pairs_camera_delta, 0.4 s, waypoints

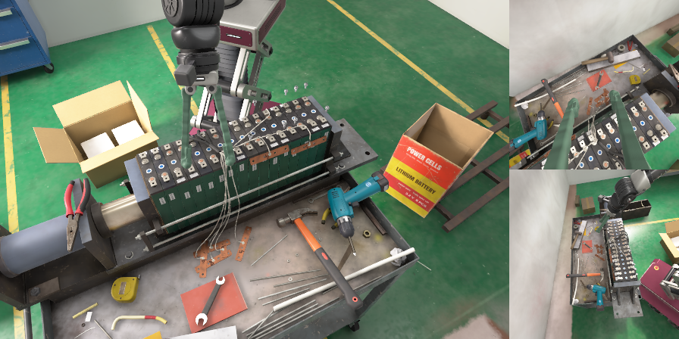R -85 -21 619, 3 91 41, -100 6 -6, 62. Camera 825, -1 -60 -80

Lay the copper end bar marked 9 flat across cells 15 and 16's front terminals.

position x=+1 y=+93 z=+77 rotation rx=+10.0 ry=-0.2 rz=+1.2 grip=-24
